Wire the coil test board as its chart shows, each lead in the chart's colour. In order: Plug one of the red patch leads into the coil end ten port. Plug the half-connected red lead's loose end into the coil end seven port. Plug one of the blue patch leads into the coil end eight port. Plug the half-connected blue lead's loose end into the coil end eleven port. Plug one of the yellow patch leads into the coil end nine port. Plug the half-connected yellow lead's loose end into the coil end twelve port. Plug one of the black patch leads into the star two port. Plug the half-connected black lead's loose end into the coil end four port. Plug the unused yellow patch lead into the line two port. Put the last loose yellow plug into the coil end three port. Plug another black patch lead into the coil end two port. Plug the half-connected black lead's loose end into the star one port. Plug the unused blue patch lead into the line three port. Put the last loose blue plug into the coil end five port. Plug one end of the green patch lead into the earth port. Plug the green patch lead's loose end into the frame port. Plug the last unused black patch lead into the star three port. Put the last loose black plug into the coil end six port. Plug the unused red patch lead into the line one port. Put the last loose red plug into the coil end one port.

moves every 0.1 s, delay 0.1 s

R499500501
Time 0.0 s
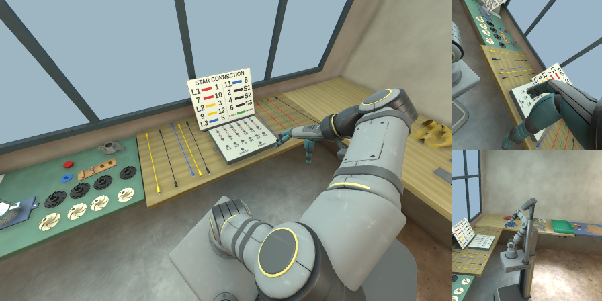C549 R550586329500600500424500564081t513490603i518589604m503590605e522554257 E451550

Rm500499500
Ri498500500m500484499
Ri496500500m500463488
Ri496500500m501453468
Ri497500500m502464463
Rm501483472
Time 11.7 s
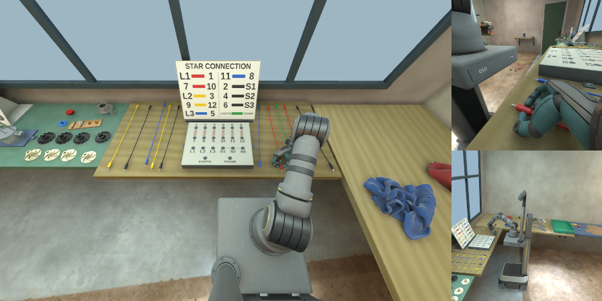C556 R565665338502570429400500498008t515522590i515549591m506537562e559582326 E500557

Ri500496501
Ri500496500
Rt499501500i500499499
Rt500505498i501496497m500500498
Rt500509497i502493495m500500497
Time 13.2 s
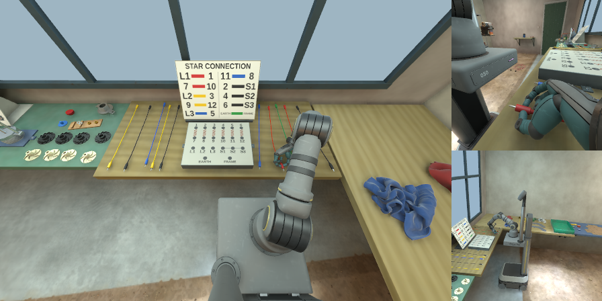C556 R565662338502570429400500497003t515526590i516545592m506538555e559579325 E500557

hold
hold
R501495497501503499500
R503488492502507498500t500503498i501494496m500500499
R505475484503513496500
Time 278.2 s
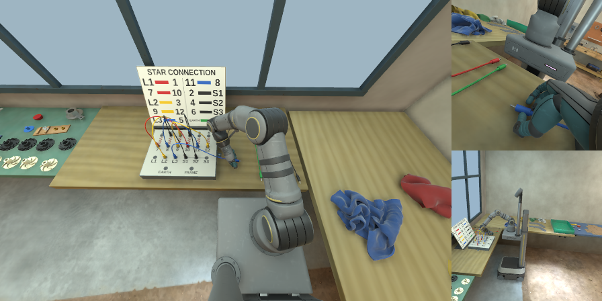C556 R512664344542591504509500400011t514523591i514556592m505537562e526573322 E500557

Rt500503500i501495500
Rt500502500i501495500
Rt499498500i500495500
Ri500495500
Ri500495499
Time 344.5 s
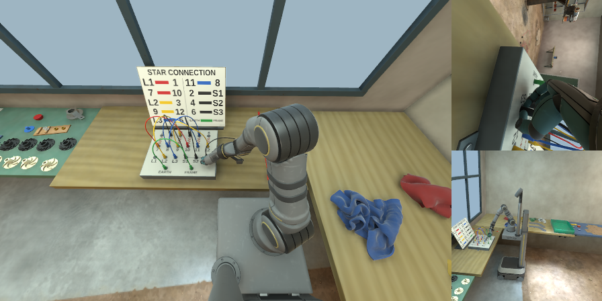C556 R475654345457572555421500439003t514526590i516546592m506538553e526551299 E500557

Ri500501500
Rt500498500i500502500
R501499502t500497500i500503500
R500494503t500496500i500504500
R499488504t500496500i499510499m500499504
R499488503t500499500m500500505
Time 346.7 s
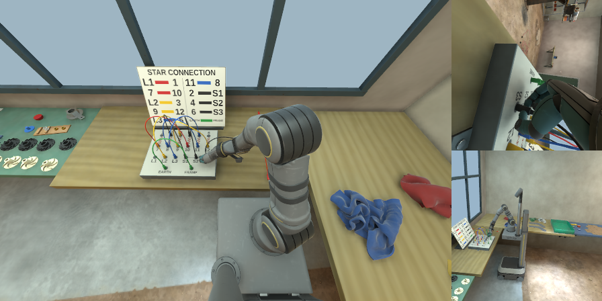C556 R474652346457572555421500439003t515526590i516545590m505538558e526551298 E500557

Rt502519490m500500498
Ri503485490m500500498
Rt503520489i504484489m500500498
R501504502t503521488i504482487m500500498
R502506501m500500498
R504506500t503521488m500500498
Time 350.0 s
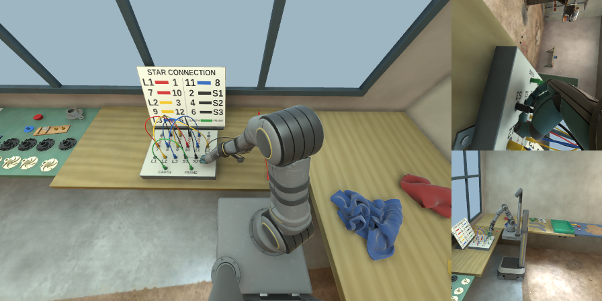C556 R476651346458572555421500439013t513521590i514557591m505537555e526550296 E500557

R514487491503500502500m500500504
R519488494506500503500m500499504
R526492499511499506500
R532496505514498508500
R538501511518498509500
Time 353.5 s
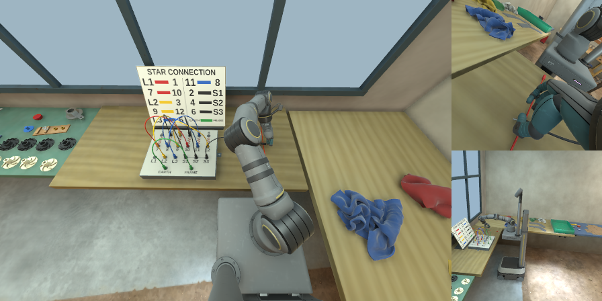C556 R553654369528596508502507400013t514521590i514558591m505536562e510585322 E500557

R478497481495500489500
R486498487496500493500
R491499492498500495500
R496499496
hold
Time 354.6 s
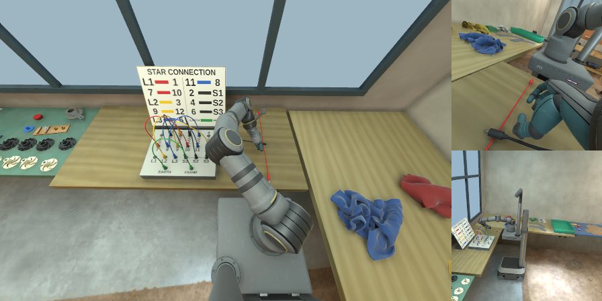C556 R543653362546589502505500400015t514520590i514559591m505536562e499587316 E500557

R507514524500491495500e499533509
R507516520501492496500e500529508
R507514512e500522505
R505510506e501512504
R503505502
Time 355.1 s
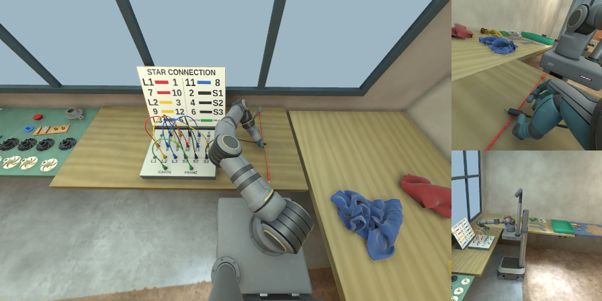C556 R546659371551586508516500401016t514519590i514560591m505536562e499599319 E500557

hold
hold
hold
R506507497499499503500t500502500i500497500
R510513494499498505500t500505500i500495500
R510514494
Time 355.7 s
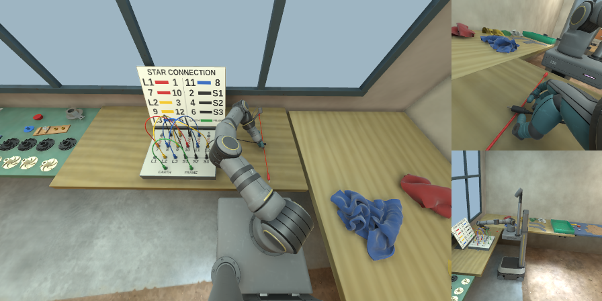C556 R547660372550586509517500401016t514520590i514559591m505536562e499601320 E500557

R506510496i500495500
Ri500495500
Rt500501500i500495500
R501501500t500502500i500495500
Rt500503500i500495500
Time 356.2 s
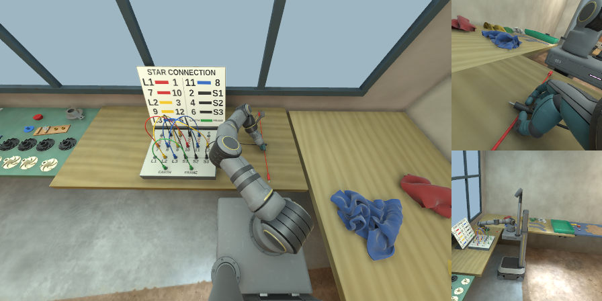C556 R549665370547588509518500402007t514524590i515552592m505536562e499601320 E500557

Rt500503500i500495500
Rt500498500i501495500
hold
Rt501503499i501496498
Rt501509497i501493496m500500498
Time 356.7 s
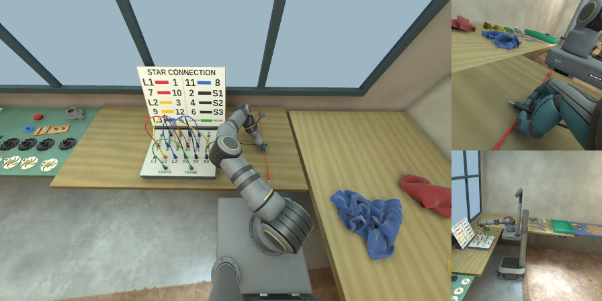C556 R549665370547588509518500402005t514525590i516547592m505536562e499601320 E500557

Rt502513495i502491494m500500497
Ri502490494
R501499500t501511495m500500497
R501496500m500500497
R500492500
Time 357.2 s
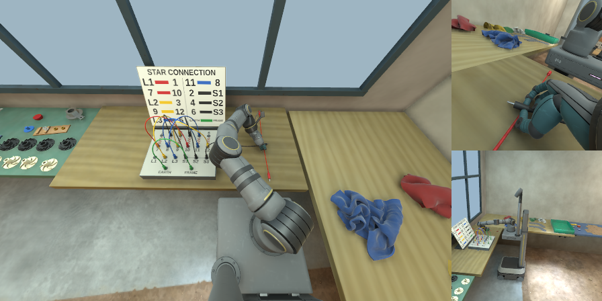C556 R549665370547588509518500402001t515528590i516546591m505537559e499601320 E500557

R500490500m500500497
R500489500
hold
R501496500m500500498
hold
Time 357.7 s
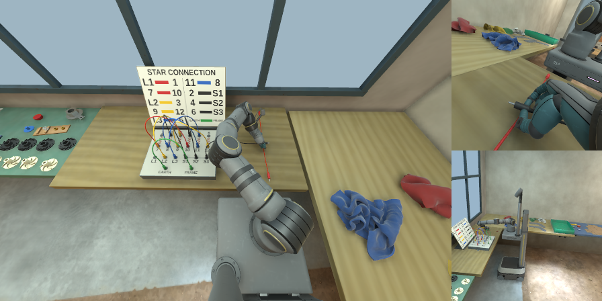C556 R549661370547588509518500402001t514528590i516546591m505537555e499599319 E500557

hold
Rm500501499
Rt502512494i503488493
R498498501500501502500t502513494
R494497502499502505500i503487492
R485495504499504510500
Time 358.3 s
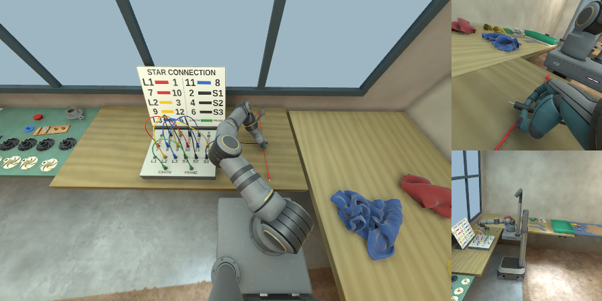C556 R549661370547588509518500402001t514528590i516546591m505538553e499599319 E500557

R476494505499506515500
R464492505500509521500t502514493
R455490506500511526500
R448490506501513529500
R445490507501514530500
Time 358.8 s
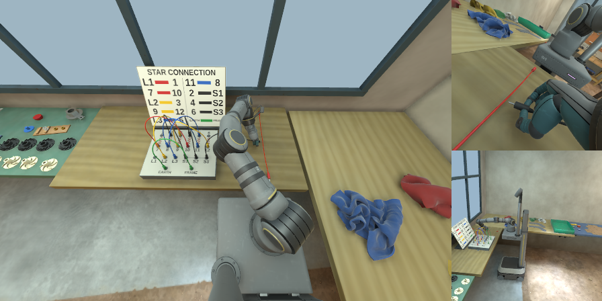C556 R536659372525597504508502400001t514528590i516546591m505538553e504594322 E500557

R442490508502515530500
R441488509503515530500
R441485511504515530500e515482501
R441482513505515530500
R443480513506516530500
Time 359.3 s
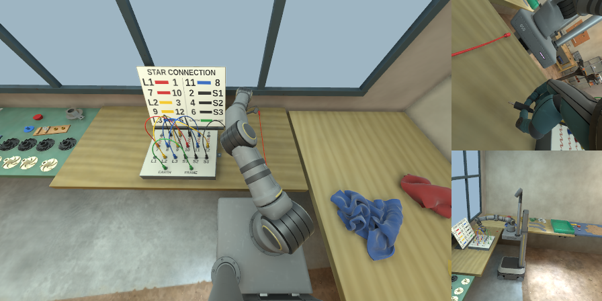C556 R510654375483598506485503401001t514528590i516546591m505538553e510587323 E500557

R445480511507517529500
R448484507507517527500
R452489504508516524500
R461496501507514519500
R470501499506511514500
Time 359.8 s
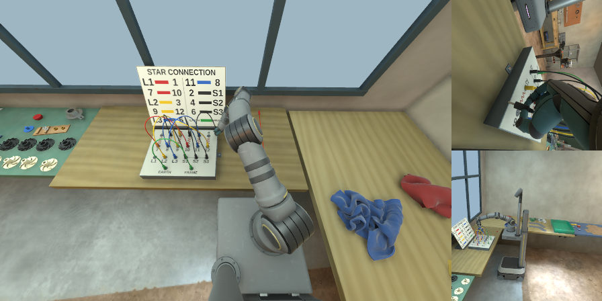C556 R484646379448582523461501408001t514528590i516546591m505538553e512579321 E500557

R480503498504508509500
R488503498503505506500
R495502499
hold
hold
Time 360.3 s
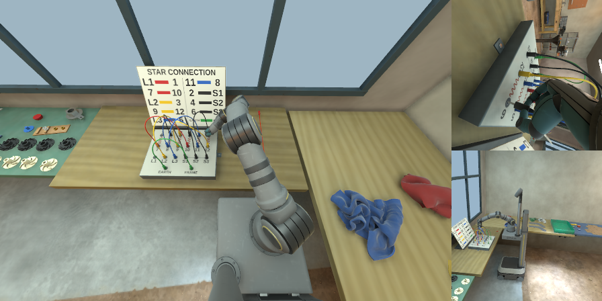C556 R475647379440572535450500413001t514528590i516546591m505538553e510575317 E500557

hold
R498499500
R496499501
R495500501
R497501501
R499502501
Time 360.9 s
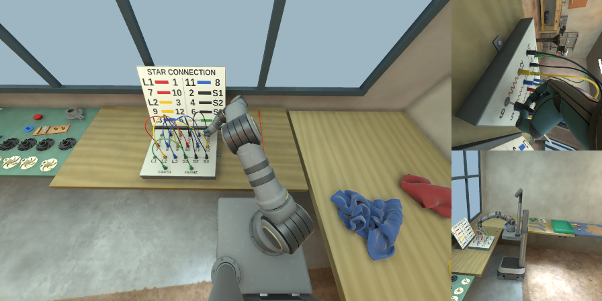C556 R474647379440572535450500413001t514528590i516546591m505538553e510576317 E500557

R500503500
R501503500
R502504500
R503503500
R504502499
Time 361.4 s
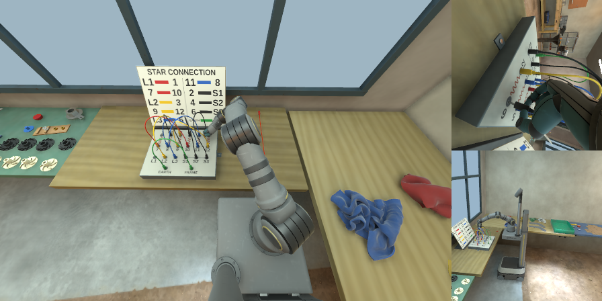C556 R473648380440572535450500413001t514528590i516546591m505538553e510576318 E500557

R505501498
R505501498
R505501499
hold
hold
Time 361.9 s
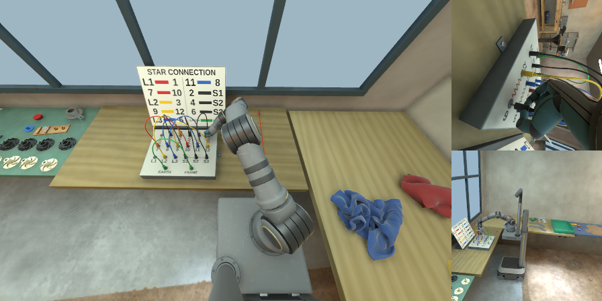C556 R474648379440572535450500413001t514528590i516546592m505538553e510576318 E500557

hold
R503504502
R503508502t503519490i504482488
R503511501t504520488i505481486
R502513500
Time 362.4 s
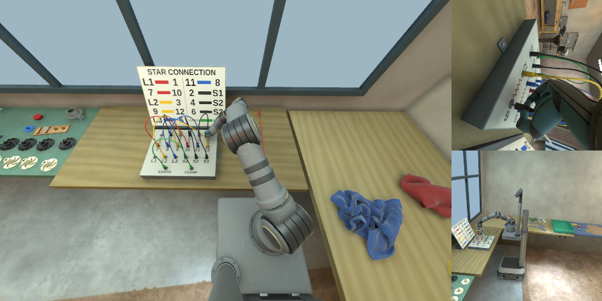C556 R475649379440572535450500413001t513528590i515547592m506538553e510577318 E500557

R504510500
R505510501
R505509504
R503509505
R501509505
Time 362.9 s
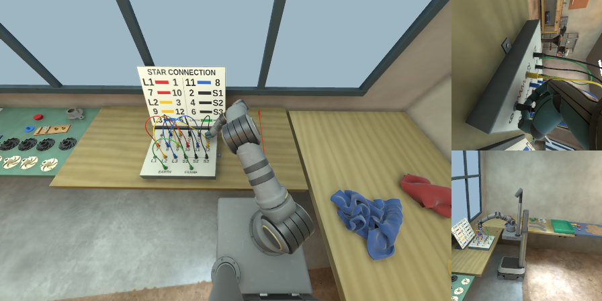C556 R475651379439572535450500413000t511529589i515547592m506538553e510578319 E500557

R500509504
R501507502
R502507501
hold
hold
hold
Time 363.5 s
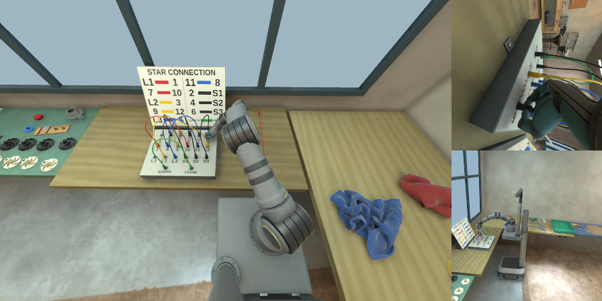C556 R475652380439572535450500413000t512530589i515548592m506538553e510579320 E500557

R502504501
R502501501
R502499501
R502498501
hold
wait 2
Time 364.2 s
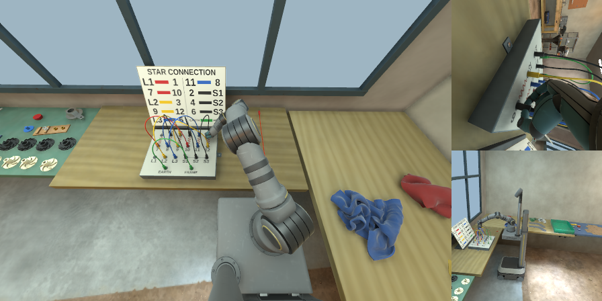C556 R475652379440572534450500413000t513530589i515547592m506538553e510578319 E500557

R503499501t504517490i504482487
Rt503508497i502492494m500499504
R504498500t501496500i499505498m500498507
R504498500t501491502i499510499m500500506
R504498500t501490502i499510499m500500507
R502497499t500494501i499507500m499501507
R503496499i500502500m499501506
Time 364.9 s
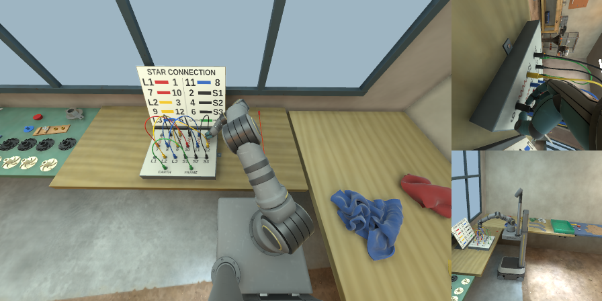C556 R476651379440572535450500413011t514523591i515556591m506536559e510577319 E500557

R504495497
R507492496
R510489494
R513487493498503499500m500500499
R515487492496507498500m500500498
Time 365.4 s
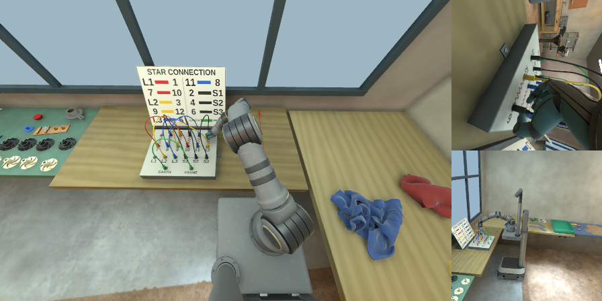C556 R478649378440572535450500413014t514521591i515558591m505537565e511575318 E500557

R517491492492513496500
R518495492489519495500
R518500492485523493500m501499499e497487487
R517502491483525492500
R517503489481524491500
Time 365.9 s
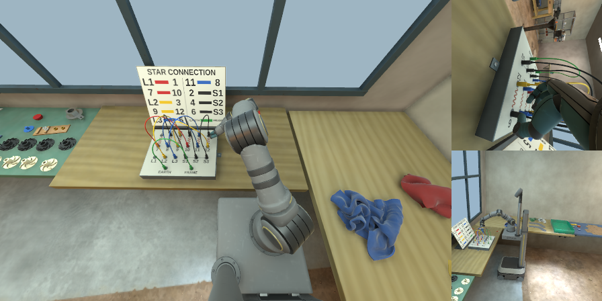C556 R485646375452580537433494426014t514521591i515558591m505537563e512568313 E500557

R518504488479524490500
R519504485478522490500
R520504482476520490500
R522503479475518490500
R524503475474517490500
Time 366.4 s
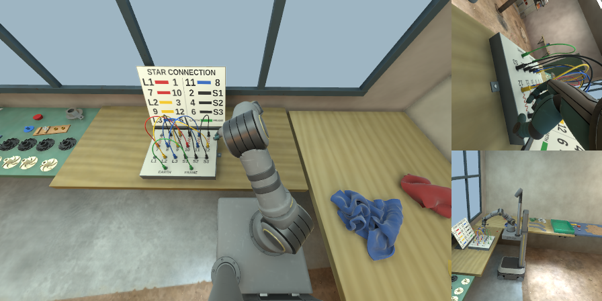C556 R494648369476595522411487457014t514521591i515558591m506536562e511564308 E500557

R527503471473516489500
R530503467472514489500
R536503464470512489500
R542505462469511490500e501509510
R548506462468509491500e503515518
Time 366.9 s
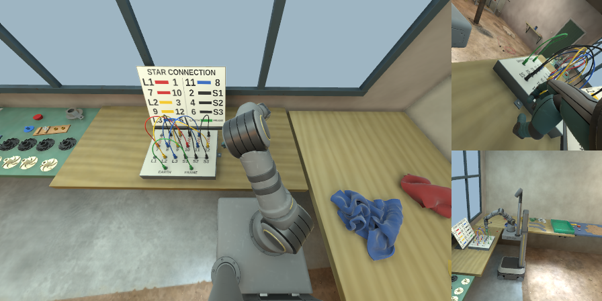C556 R507650355494599485402491484014t514521591i515558591m506536562e511563308 E500557

R551508464468508493500e506521524
R553510468469506495500
R551512472471504496500e520528532
R544512478475502498500e526523528
R535511485480502499500e528517522
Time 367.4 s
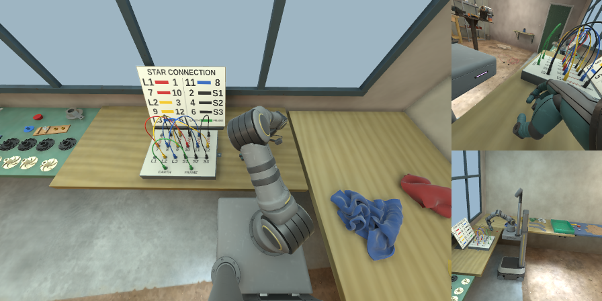C556 R529653338500582443400499498014t514521591i515558591m506536562e515572318 E500557

R523508491487501499500e523511515
R514505495492501499500e516506508
hold
R503501499499500500500
hold
